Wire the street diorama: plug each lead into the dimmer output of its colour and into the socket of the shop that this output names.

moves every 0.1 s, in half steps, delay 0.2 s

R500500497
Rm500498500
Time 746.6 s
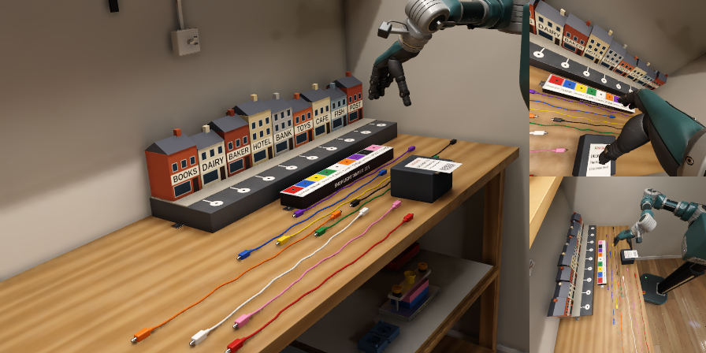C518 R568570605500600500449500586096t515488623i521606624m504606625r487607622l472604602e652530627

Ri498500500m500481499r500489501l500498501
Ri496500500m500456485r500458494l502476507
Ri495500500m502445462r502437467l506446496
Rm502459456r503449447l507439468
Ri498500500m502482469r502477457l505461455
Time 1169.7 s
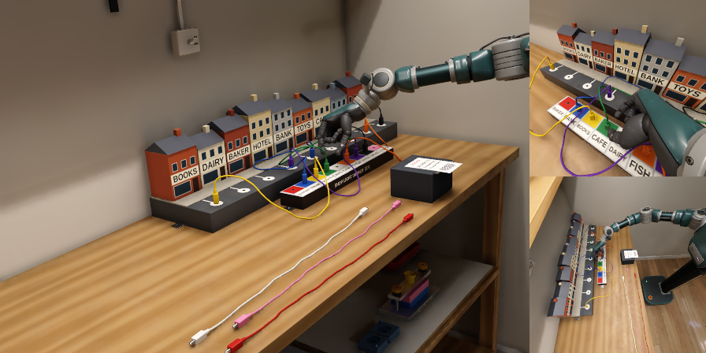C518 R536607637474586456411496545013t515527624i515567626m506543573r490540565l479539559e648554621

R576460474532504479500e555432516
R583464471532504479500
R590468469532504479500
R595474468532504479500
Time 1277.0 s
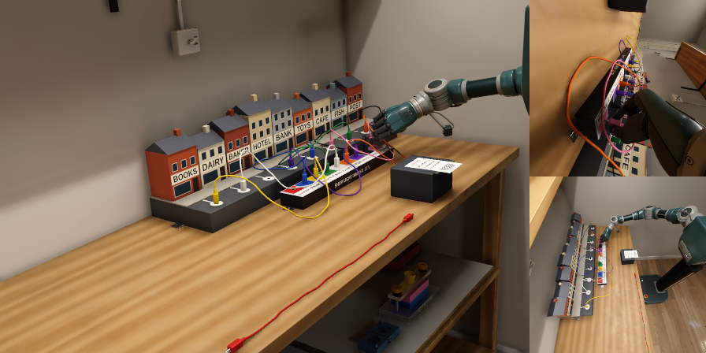C518 R570616679429555544445496416001t514536625i516558626m507545563r490543556l478541551e679568631

R504498495
hold
hold
hold
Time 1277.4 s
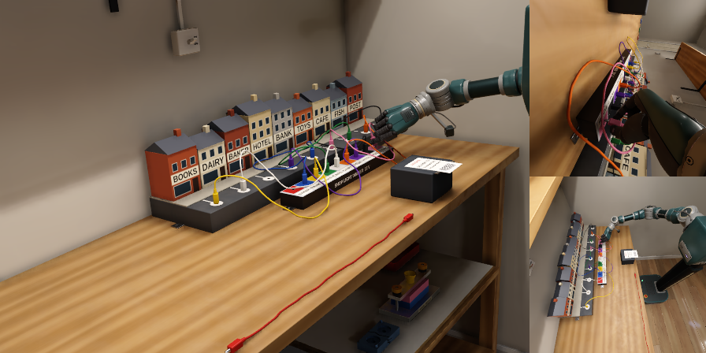C518 R571616678429555544445496416001t514536625i516558626m507545563r490543556l478541551e680568630

R506500495
R511500491
R515498496
R516498505
R519498514
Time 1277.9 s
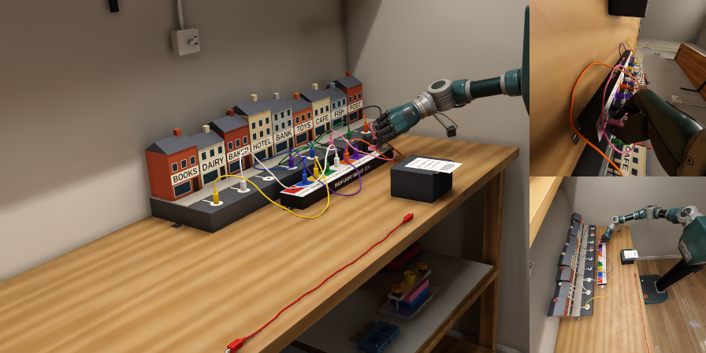C518 R573616677429555544446496416001t513536625i516558626m507545563r490543556l478541551e681568630

R520498520e498512496
R522498524
R521498525
R513492519
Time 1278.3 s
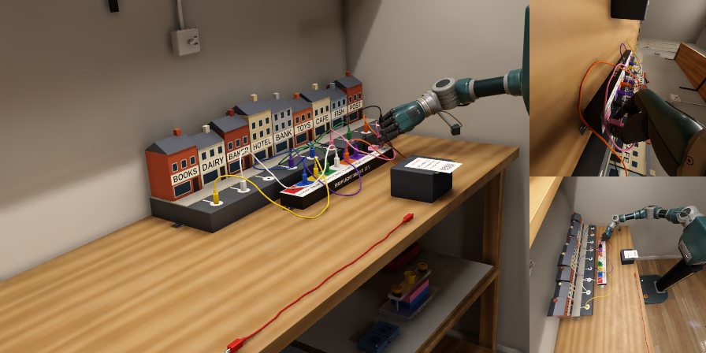C518 R577616681429555543446496416001t513536625i516558626m507545563r490543556l478541551e682568630

R500488507
R485484489
R475486480
R470488473
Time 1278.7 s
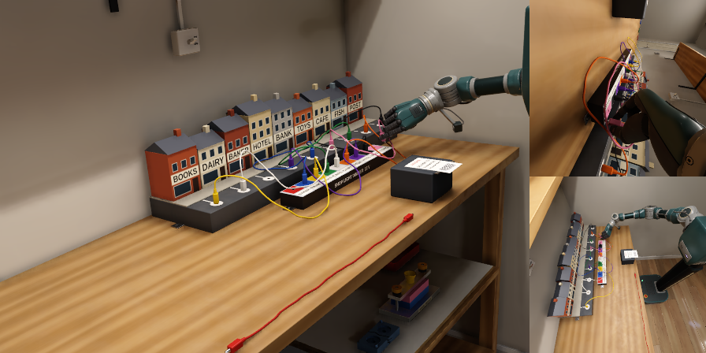C518 R578615684429555543446496416001t513536625i516558626m507545563r490543556l478541551e682569630

R473492473
R484494481
hold
R500498497
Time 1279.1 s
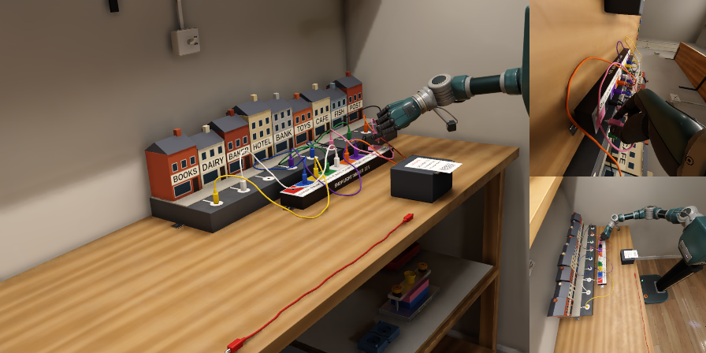C518 R573613680429555544445496416001t513536625i516558626m507545563r490543556l478541551e681569630

hold
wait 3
R492504497t501511497i502488496
R487512498
R487514498
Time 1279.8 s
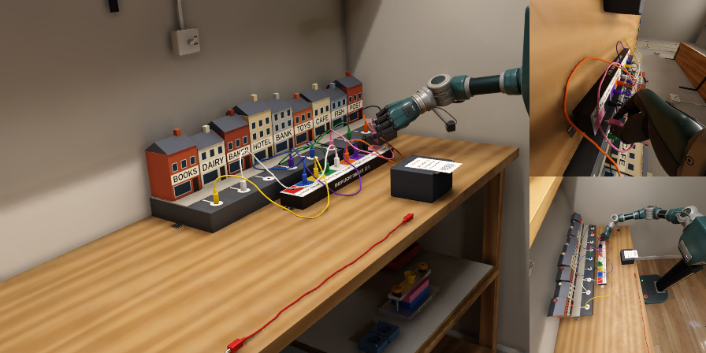C518 R572613679429555544445496416001t513536625i516558626m507545563r490543556l478541551e681569630

R494512498
R502506497
R506502495
hold
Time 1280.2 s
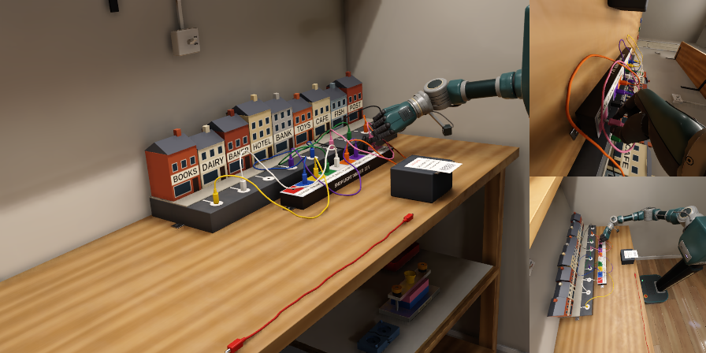C518 R570616679429555543446496416000t513536625i516558626m507545563r490543556l478541551e678571630

R502500497
hold
hold
hold
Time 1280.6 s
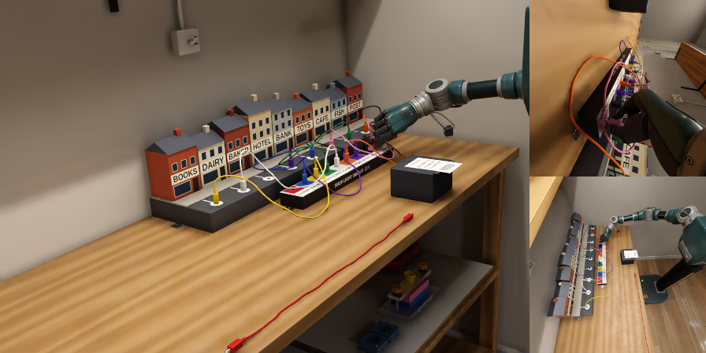C518 R571617679429555544445496416000t513536625i516558626m507545563r490543556l478541551e678571630

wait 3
Rt503511497
hold
hold
R502500497
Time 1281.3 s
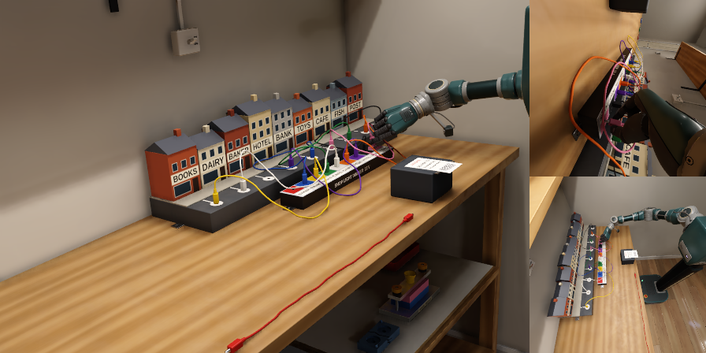C518 R571617679429555543445496416000t513536625i516558626m507545563r490543556l478541551e678571630

R505502496
R508502496t503512496i502487495
R508502496t503514495i502485494
Rt504516494i503483493
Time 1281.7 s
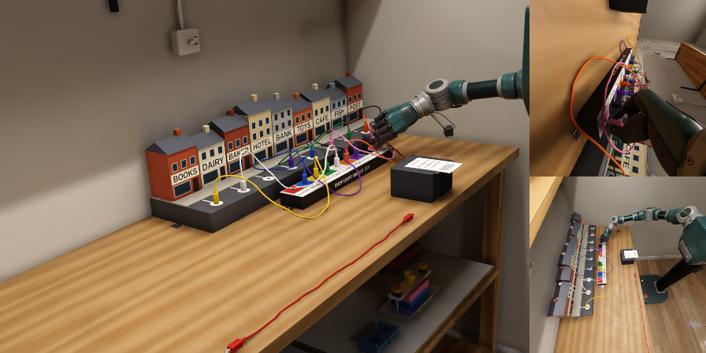C518 R571617679429555544445496416000t513536625i516558626m507545563r490543556l478541551e679571629

Rt504518493i503481492
Rt505520493i504479491
Rt505522491i503477490
Rt505522492
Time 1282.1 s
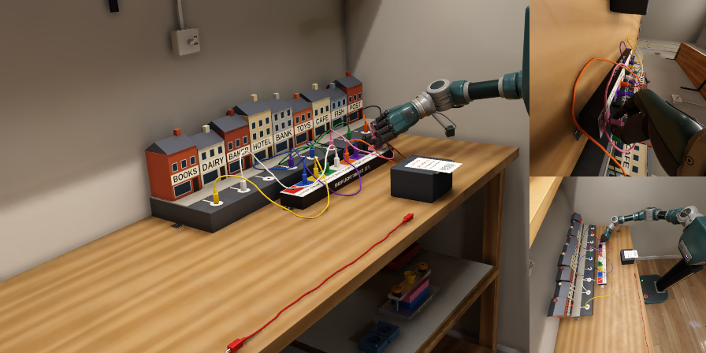C518 R572617679429555544445496416000t512537624i517557626m507545563r490543556l478541551e679571629

Rt506518494i496481492m500500499
Rt509511497i498487495l500501499
Rt509510497i499489496
R501496496i502490497
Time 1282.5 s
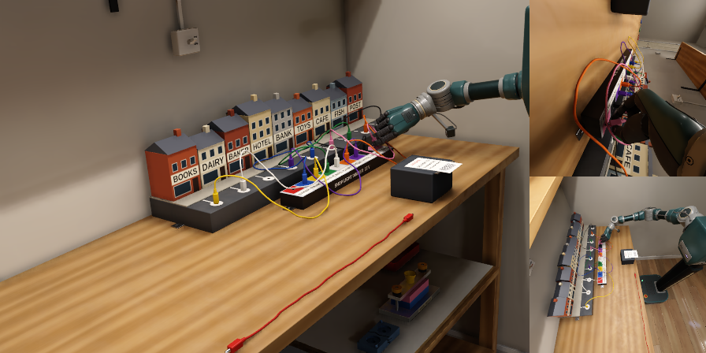C518 R572617679429555543445496416000t510538624i518557626m507545563r490543556l478541551e679571629

Rt507513496i502489496l501500500
R500498497t505516495i502486495
Rt503513496i502488496
Rt503512496i502489496
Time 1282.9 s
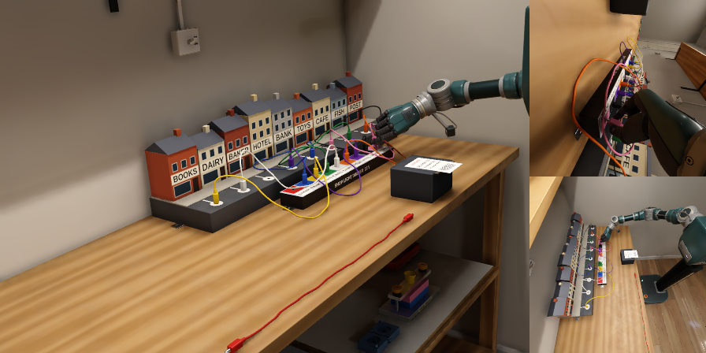C518 R572617679429555544445496416001t515536625i516558626m507545562r490543556l478542550e680571629

hold
hold
R498492499t502511496
R494484501e494492505
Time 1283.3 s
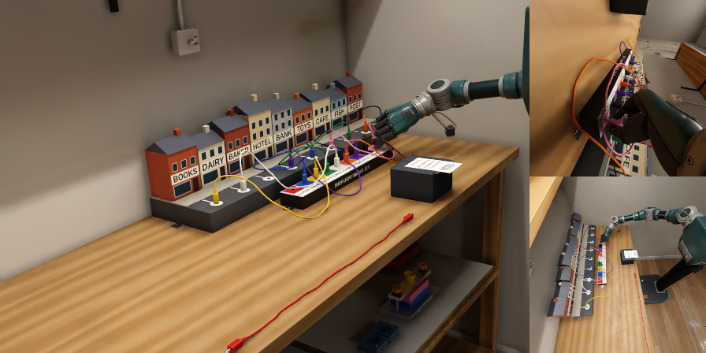C518 R572617679429555543445496416000t515536625i516558626m507545562r490543556l478542550e679571629

R487484508e483492507
R479492515
R475500517
R475502517
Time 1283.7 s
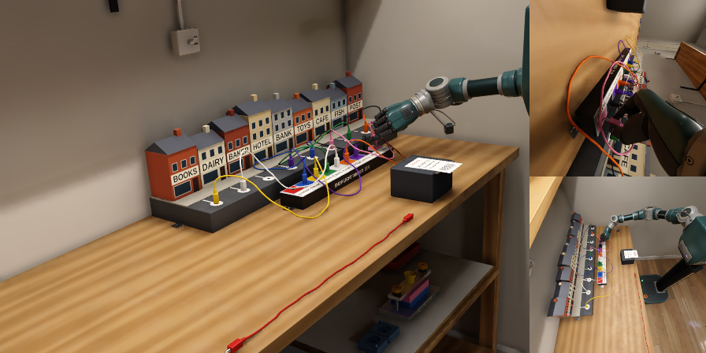C518 R571615680429555544445496416001t515536624i516558626m507545562r490543556l478542550e678570630

R485506511
R493510503
R501510496500500497500
R504504495497500493500
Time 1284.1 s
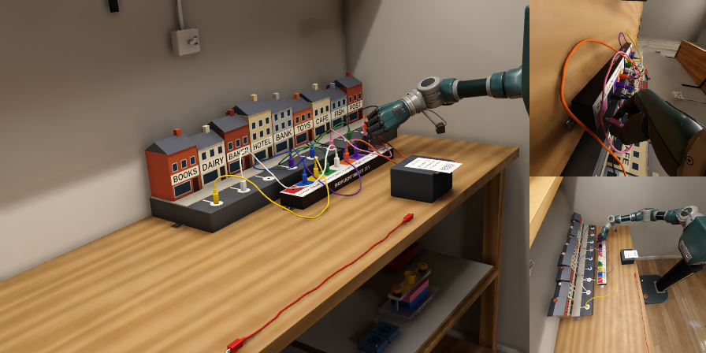C518 R566616684429555543446496416001t515536624i516558626m507545562r490543556l478542550e671571631

R506502495495500486500t502513497i502487496
R507502493494500481500t503515496i502485495
R509502491494500478500t503517494i503482493
R506496492494498481500
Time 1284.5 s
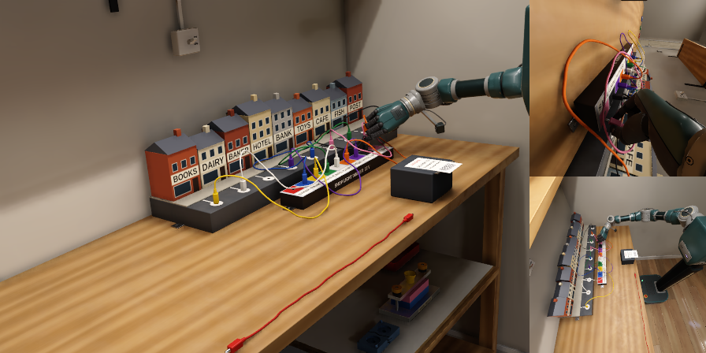C518 R566617684431559542445496416000t514536624i516558626m507545562r490543556l478542550e670570631

R504496495497498488500t503511497i501488496
hold
hold
Ri502489496
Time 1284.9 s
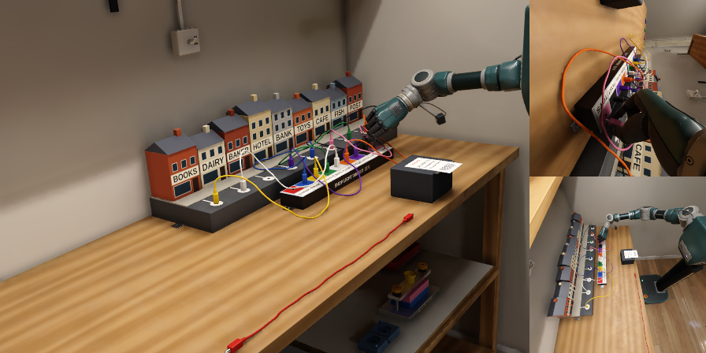C518 R568617683439569539446500416000t513536624i517558626m507545562r490543556l478542550e669567633

hold
hold
hold
hold
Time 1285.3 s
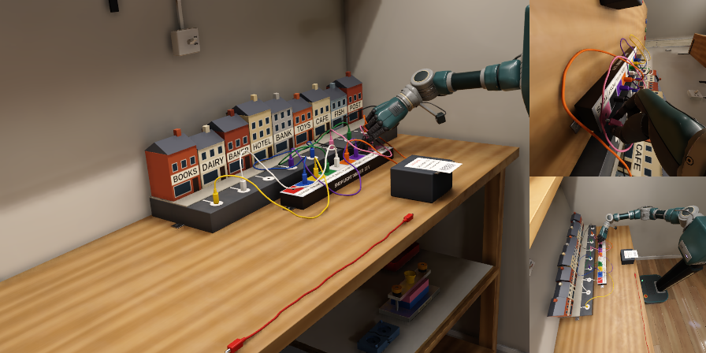C518 R568617683439569539446500416001t514536625i516557626m507545562r490543556l478542550e669566633

R502500497
R502502497
hold
Rt503512496
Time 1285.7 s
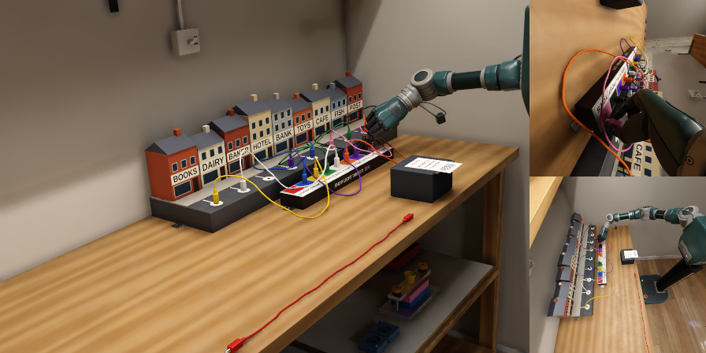C518 R568617683439569539446500416001t513536625i516558626m507545562r490543556l478542550e669566633

hold
hold
R500498497t504515495i502486495m500500501
hold
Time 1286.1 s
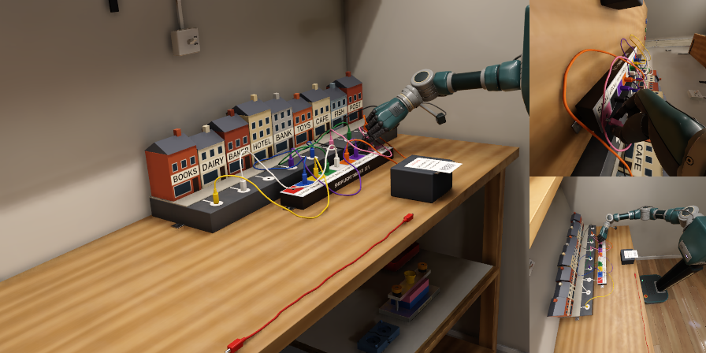C518 R568617683439569539446500416000t513536625i516558626m507545562r490543556l478542550e669567633

Ri502485495
Rt503515495
hold
hold
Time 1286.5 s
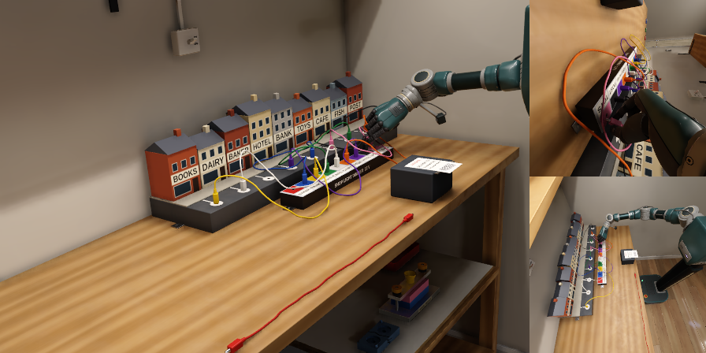C518 R568617683439569539446500416000t514536625i516558626m507545563r490543556l478542550e669567633

R500498493
R501498488
R501498488
R503500490
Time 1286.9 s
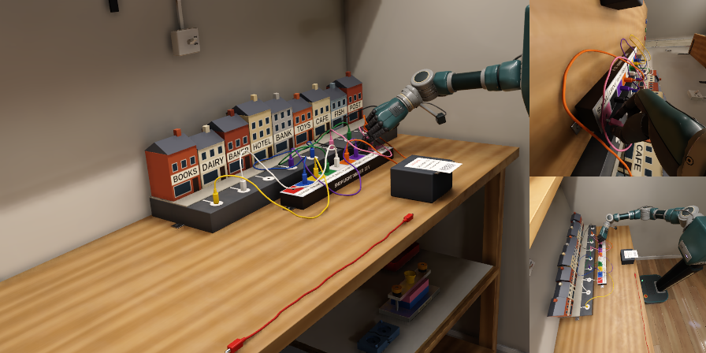C518 R568617682439569539446500416000t513536624i516557626m507545563r490543556l478542550e669567633

R506502492
R506502492
Rt505516494i503483493
R502500497t505519493i503480492
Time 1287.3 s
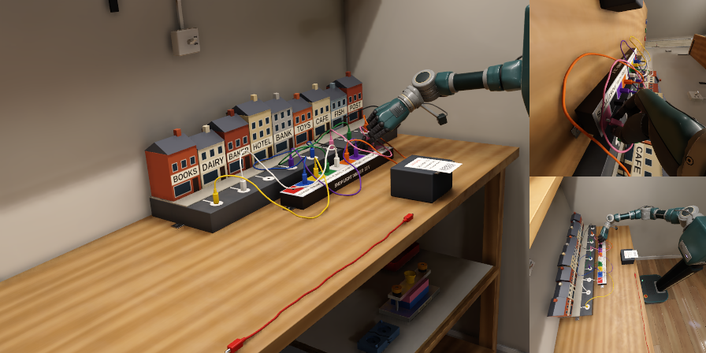C518 R569617681439569539446500416000t513536624i516558626m507545563r490543556l478542550e670567633

Rt506522492i504478490
Rt506525490i505475489
Rt506527488i505473487
Rt507530486i506470485
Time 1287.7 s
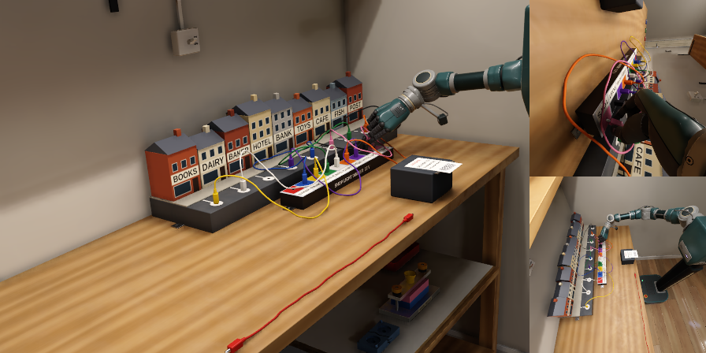C518 R569618681439569539446500416000t513537624i516557626m507545563r490543556l478542550e671567633

Rt507528487i506472486
R502500497t506525490i504475488
Rt506523491i504477490
R505498496t506521492i504478491
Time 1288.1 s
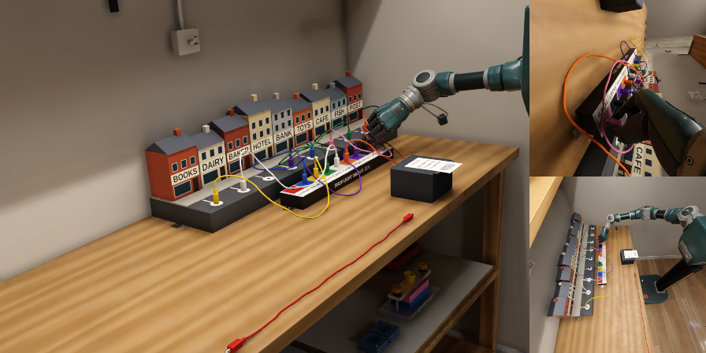C518 R569618681439569539446500416000t513537624i516557626m507545563r490543556l478542550e671567633

R506498495t506520492i503479491
Rt506520493
R505498496t506519493i504480492
Rt506518494i502480492
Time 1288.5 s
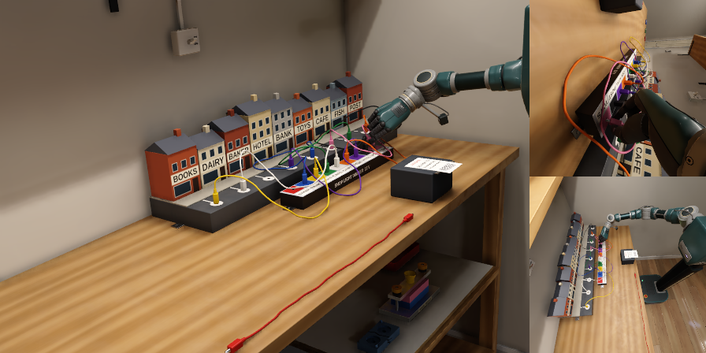C518 R569617680439569539446500416000t513537624i517558626m507545563r490543556l478542550e672566633

hold
Rt506511497i495485494m500500499
Rt507507498i495490496
hold
